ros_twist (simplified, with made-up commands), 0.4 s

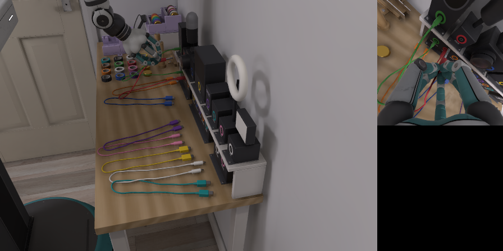R 590 250 147, 67 7 -74, -13 -97 -21, 9, tips 0 -13 144, 10 -4 144, 7 9 144, -6 11 145, -12 -6 144. Base. Camera 470 -896 682, 16 78 -60, 98 -22 -2

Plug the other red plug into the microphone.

twist: {linear: {x: 0.072, y: -0.003, z: 0.034}, angular: {x: -0.01, y: 0.01, z: -0.21}}
gripper: {position: 0.000}
thumb: {thumb_x: 0.000, thumb_y: 0.000, thumb_z: 0.000}
index: {index_x: 0.000, index_y: 0.000, index_z: 0.000}
middle: {middle_x: 0.000, middle_y: 0.000, middle_z: 0.000}
ring: {ring_x: 0.000, ring_y: 0.000, ring_z: 0.000}
little: {little_x: 0.000, little_y: 0.000, little_z: 0.000}
cmd_vel: {linear: {x: 0.000, y: 0.000}, angular: {z: 0.000}}
